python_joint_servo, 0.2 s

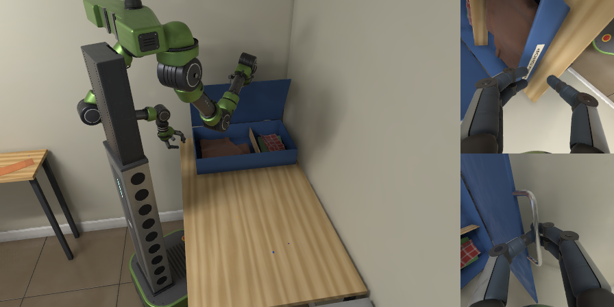R joints -27 31 95 16 -105 -31, 624 174 1251, 39 83 -41, 17 37 91, 0, tips 0 -4 142, 12 -2 145, -12 -1 144. L joints -3 -49 128 0 -82 3, 231 218 940, 60 0 -80, -80 1 -60, 30, tips 0 24 145, 12 -23 146, -12 -23 147. Torso joints 797. Base. Camera -366 -1204 1963, 45 68 -59, 83 -56 -1
right.servo_j([-0.466, 0.540, 1.661, 0.281, -1.828, -0.545])
right.gripper.move(0.000)
right.move_thumb(0.000, -0.004, 0.142)
right.move_index(0.012, -0.002, 0.145)
right.move_middle(-0.012, -0.001, 0.144)
left.servo_j([-0.056, -0.852, 2.232, -0.003, -1.430, 0.050])
left.gripper.move(0.030)
left.move_thumb(0.000, 0.024, 0.145)
left.move_index(0.012, -0.023, 0.146)
left.move_middle(-0.012, -0.023, 0.147)
torso.move(0.797)
base.move(0.000, 0.000, 0.000)

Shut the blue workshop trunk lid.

right.servo_j([-0.383, 0.387, 1.806, 0.346, -1.801, -0.604])
right.move_thumb(0.000, 0.014, 0.131)
right.move_index(0.012, -0.017, 0.136)
right.move_middle(-0.012, -0.016, 0.136)
